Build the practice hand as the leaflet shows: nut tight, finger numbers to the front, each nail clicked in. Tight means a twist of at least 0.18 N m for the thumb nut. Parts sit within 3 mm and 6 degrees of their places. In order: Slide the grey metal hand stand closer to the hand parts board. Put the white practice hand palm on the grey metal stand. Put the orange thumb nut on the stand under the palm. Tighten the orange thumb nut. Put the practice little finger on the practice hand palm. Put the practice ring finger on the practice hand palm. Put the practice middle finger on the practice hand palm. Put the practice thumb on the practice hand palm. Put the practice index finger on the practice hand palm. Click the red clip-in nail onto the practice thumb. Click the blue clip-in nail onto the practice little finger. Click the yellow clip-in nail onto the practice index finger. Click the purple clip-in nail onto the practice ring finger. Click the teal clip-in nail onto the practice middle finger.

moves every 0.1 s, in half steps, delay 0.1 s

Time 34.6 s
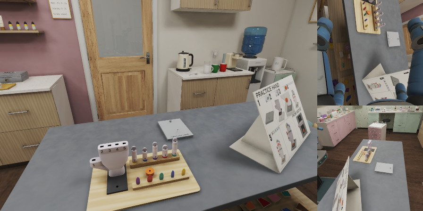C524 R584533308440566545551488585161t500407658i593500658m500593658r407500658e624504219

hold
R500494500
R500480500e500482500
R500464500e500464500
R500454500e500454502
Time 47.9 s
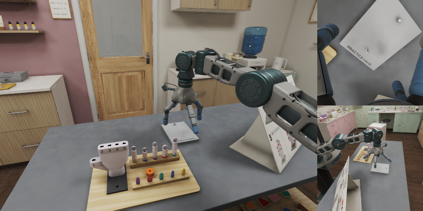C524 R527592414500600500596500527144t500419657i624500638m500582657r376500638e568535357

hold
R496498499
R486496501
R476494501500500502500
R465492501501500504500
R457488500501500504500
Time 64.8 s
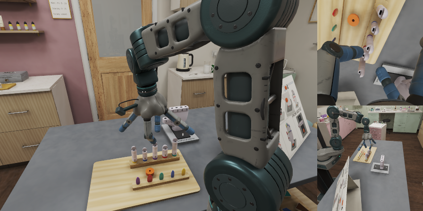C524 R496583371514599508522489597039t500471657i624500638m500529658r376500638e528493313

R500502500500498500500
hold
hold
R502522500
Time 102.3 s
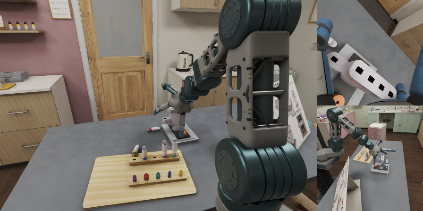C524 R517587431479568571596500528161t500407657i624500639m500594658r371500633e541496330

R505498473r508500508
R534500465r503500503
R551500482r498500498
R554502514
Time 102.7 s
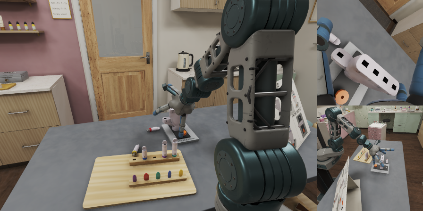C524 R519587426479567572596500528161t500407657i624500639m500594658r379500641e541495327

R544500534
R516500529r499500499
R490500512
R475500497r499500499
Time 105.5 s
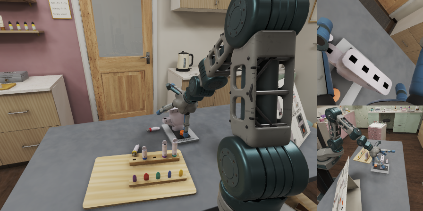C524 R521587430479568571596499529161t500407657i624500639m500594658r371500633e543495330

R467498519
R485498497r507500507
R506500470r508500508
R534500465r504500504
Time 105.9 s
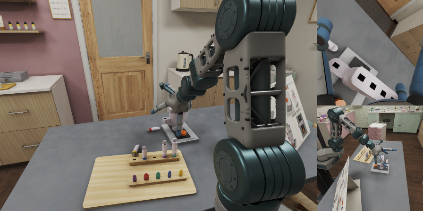C524 R516587430479567571596500528161t500407657i624500639m500594658r376500638e539496331

R552500483r500500499
R554500514
R544500534
R516500529r499500499
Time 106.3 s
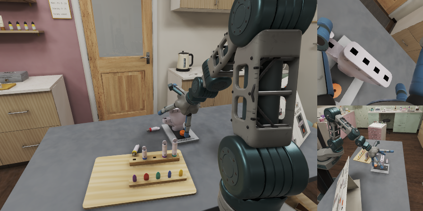C524 R525587429479567571596500528161t500407657i624500639m500594658r376500639e544495328

R491500514
R475500495r499500499
R467500486r499500499
R461500489
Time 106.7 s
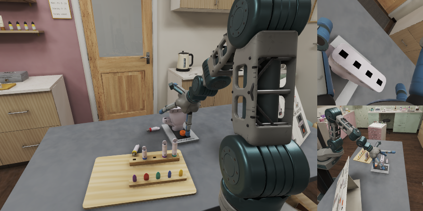C524 R525587431480567571596499528161t500407657i624500639m500594658r373500636e545496331

R457500498r502500502
R458500513r504500504
R467498519r506500506
R485498497r507500507
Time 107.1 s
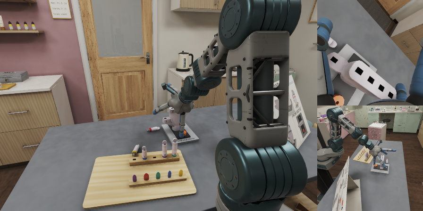C524 R516587431479568571596500529161t500407657i624500639m500594658r370500632e541496331

R506498470r508500508
R532500465r504500504
R552500483r501500500
R554502514r499500499
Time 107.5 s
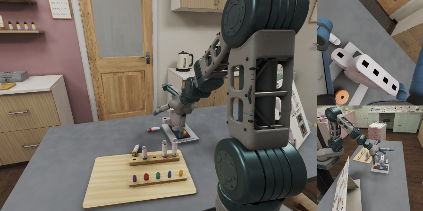C524 R519587426479567572596500528161t500407657i624500639m500594658r378500640e541495328

R544500534r498500498
R516500529r499500500
R493500514
R475500495
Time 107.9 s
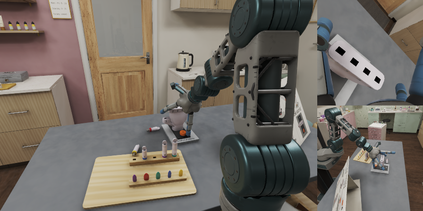C524 R526587432479567571596500528161t500407657i624500639m500594658r375500637e546495331

R467500486r501500500
R459500488r502500502
R454500497
R456498513r505500505
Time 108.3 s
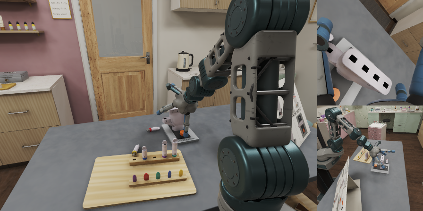C524 R521587429479568571596499529161t500407657i624500639m500594658r372500634e543495330

R465498519r506500506
R485500499r507500507
R509500472
R534498467r501500501
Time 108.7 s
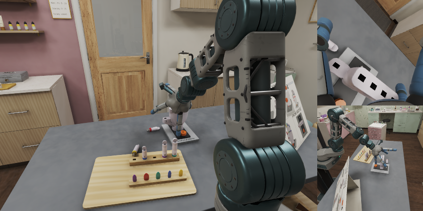C524 R516587430479567571596500528161t500407657i624500639m500594658r377500639e539496331

R551500482r499500499
R554502514r498500498
R544500534
R516500529r499500499
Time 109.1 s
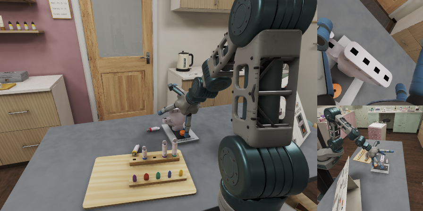C524 R525587429479567571596500528161t500407657i624500639m500594658r376500638e544495328

R492500512
R475498495
R467500486r501500501
R461500489
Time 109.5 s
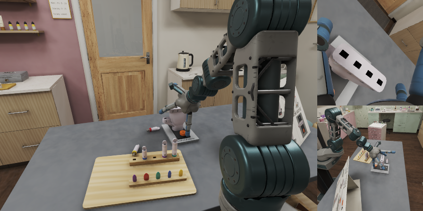C524 R525587431480567571596499528161t500407657i624500639m500594658r373500635e545495331

R457500498
R460498514r506500506
R469498518r507500507
R485498499r508500508
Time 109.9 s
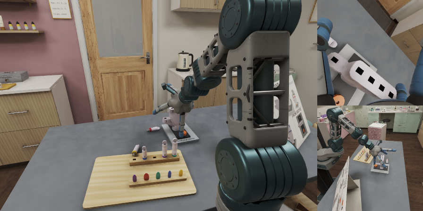C524 R516587431479568571596500529161t500407657i624500639m500594658r372500634e541496330

R507498472r507500507
R532500467r502500502
R551500482r498500498
R554502514
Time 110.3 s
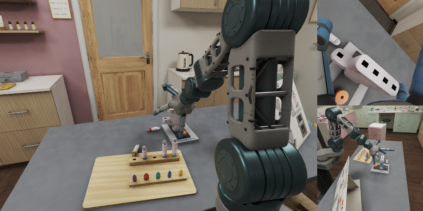C524 R519587426479567572596500528161t500407657i624500639m500594658r378500640e541495328

R544500534
R516500529
R492500512
R475500495r499500499
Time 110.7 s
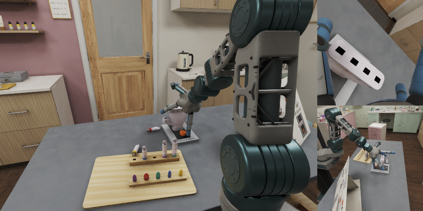C524 R526587431479567571596500528161t500407657i624500639m500594658r376500638e546495331

R467500488r499500499
R459500490
R457500498r502500502
R458498513r504500504
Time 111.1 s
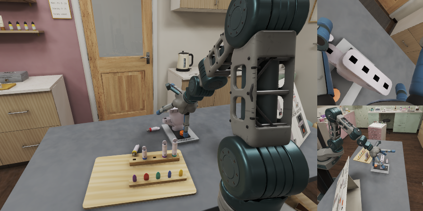C524 R521587430479568571596499529161t500407657i624500639m500594658r371500633e543495330

R469498518r506500506
R487500496r507500507
R509500472r508500508
R532498465r503500503
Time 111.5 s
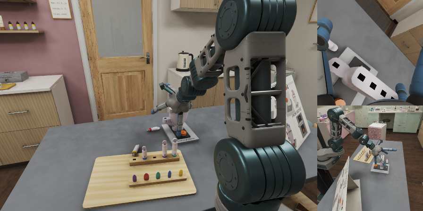C524 R516587430479567571596500528161t500407657i624500639m500594658r376500638e540496331

R547500478r500500499
R538502494r498500498
R516500499
hold
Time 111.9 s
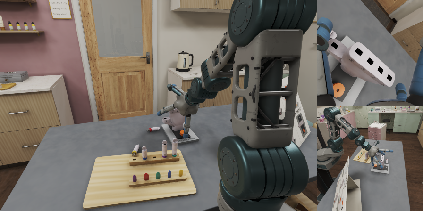C524 R523587426479567572596500528161t500407657i624500639m500594658r377500638e543494327

hold
hold
R516500521
R528500537
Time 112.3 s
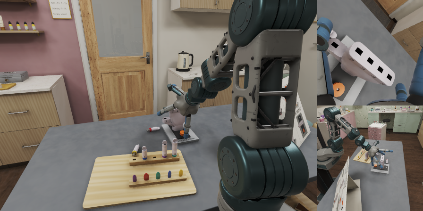C524 R523587426479567571596500528161t500407657i624500639m500594658r376500638e544494327

R516502531
R492500512
R474498493
R469498486
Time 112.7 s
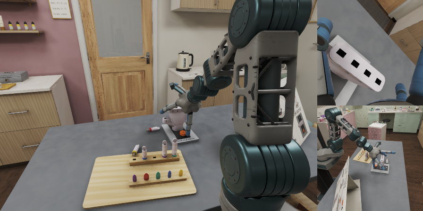C524 R526587431480567571596499528161t500407657i624500639m500594658r375500637e545496331

R461498489r502500502
R457500498r504500504
R458500513
R469500518r507500507
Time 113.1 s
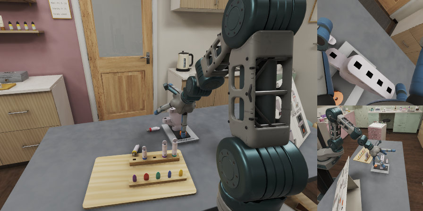C524 R518587430479568571596499529161t500407657i624500639m500594658r371500633e542496330

R485498497r508500508
R509498472r507500507
R532498467r501500501
R552500483r499500499
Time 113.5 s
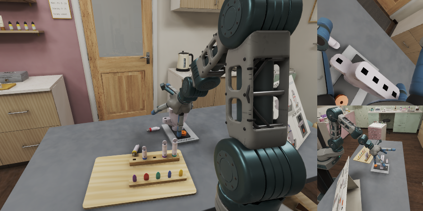C524 R517587428479567571596500528161t500407657i624500639m500594658r378500640e540495329

R556502513r498500498
R544500534
R514500530r501500500
R490500512r499500499
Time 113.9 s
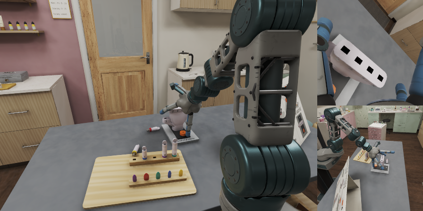C524 R527587431480567571596500528161t500407657i624500639m500594658r376500639e545495330

R476500495
R467500486
R459500488r502500502
R457500498r504500504
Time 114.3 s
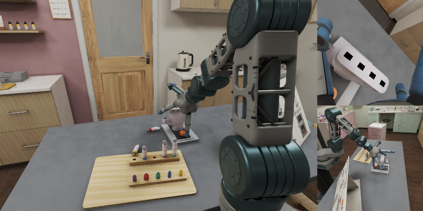C524 R523587430480567571596499529161t500407657i624500639m500594658r372500634e544495330

R462500514
R469498518r506500506
R485498497r507500507
R507498472r508500507
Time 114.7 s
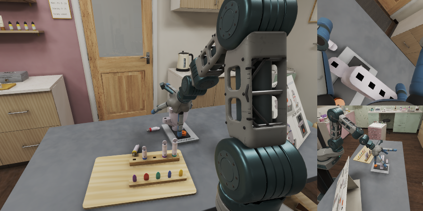C524 R515587431479567571596500528161t500407657i624500639m500594658r373500635e540496331

R532500467r503500503
R549500482r499500500
R554502514
R544500534
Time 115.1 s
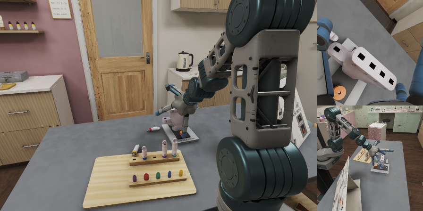C524 R523587427479567572596500528161t500407657i624500639m500594658r377500639e543495327

R516500529r499500499
R492500512
R475498495r499500499
R467500486r499500499
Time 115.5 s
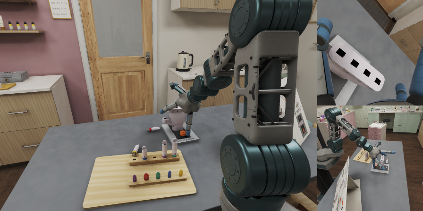C524 R526587431480567571596499528161t500407657i624500639m500594658r374500637e546495331

R459500490
R457500498r503500502
R458500513r505500504
R469500516r506500506
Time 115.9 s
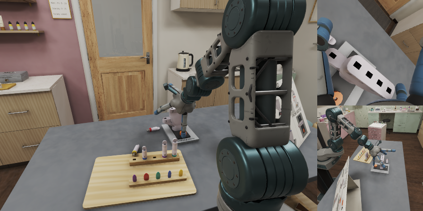C524 R519587430479568571596499529161t500407657i624500639m500594658r371500632e542496330

R485498499r507500507
R509498472r508500507
R532498467r502500502
R549500482r498500498
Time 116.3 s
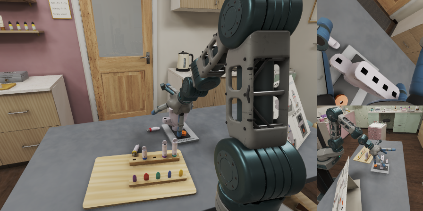C524 R517587428479567571596500528161t500407657i624500639m500594658r379500641e540495329

R554502514
R544500534
R516500529r500500501
R493500514r499500500
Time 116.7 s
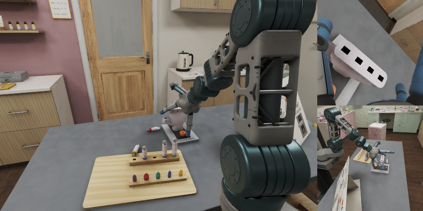C524 R527587431480567571596500528161t500407657i624500639m500594658r376500638e545495330

R475498495
R467500486
R459500488r501500501
R457500498r503500503
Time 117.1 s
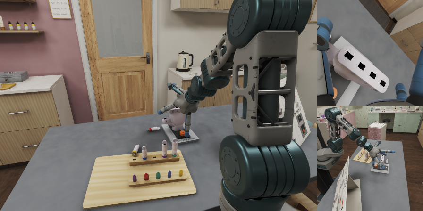C524 R523587430480567571596499529161t500407657i624500639m500594658r372500634e544495330

R460500514
R467498519r506500506
R485498497
R507498472r507500507
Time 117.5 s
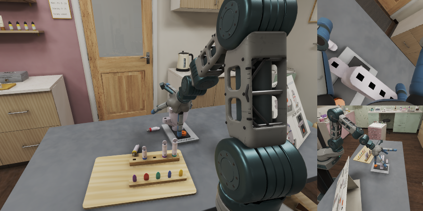C524 R515587432479567571596500528161t500407657i624500639m500594658r373500636e540496331

R532498467r503500502
R549500482r500500499
R555502511r499500499
R545502530
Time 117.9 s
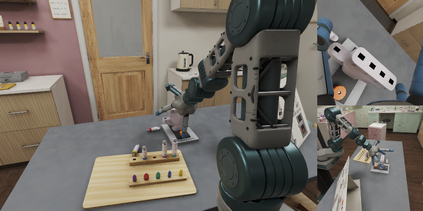C524 R522587427479567572596500528161t500407657i624500639m500594658r377500639e543495327

R515502524r501500501
R489500506r499500500
R476498493
R472498491
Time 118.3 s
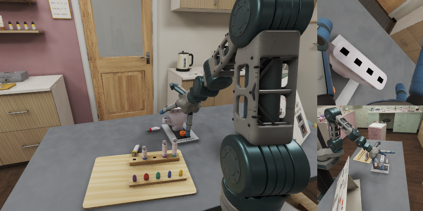C524 R525587430479567571596500528161t500407657i624500639m500594658r375500637e545495331

R468500492r501500500
R464500493r502500502
R468498492r503500503
R480498490r504500504
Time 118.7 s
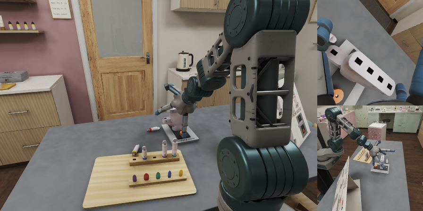C524 R519587428479567571596499529161t500407657i624500639m500594658r373500635e542495329

R510500488
R539500492r501500501
R551500512
R543500530
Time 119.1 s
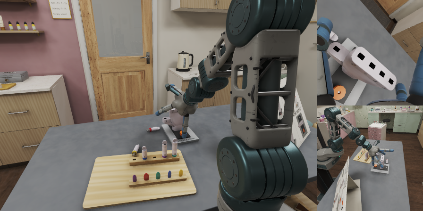C524 R523587427479567572596500528161t500407657i624500639m500594658r376500638e543495327

R515502524
R491500506
R476498493
R469498490
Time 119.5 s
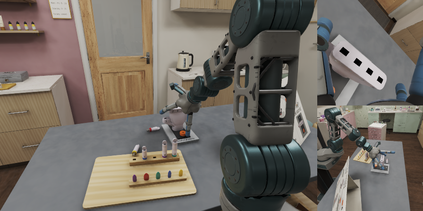C524 R525587430480567571596499528161t500407657i624500639m500594658r376500638e545495331

R464500491r500500499
R462500491r501500501
R465500491
R480500490
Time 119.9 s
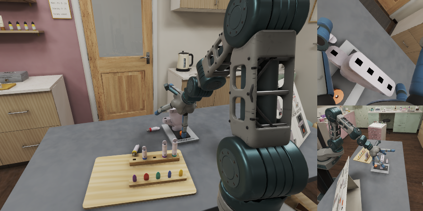C524 R519587428479567571596499529161t500407657i624500639m500594658r373500635e542495329

R510498488r503500503
R536500489r501500501
R536500495
R516500499
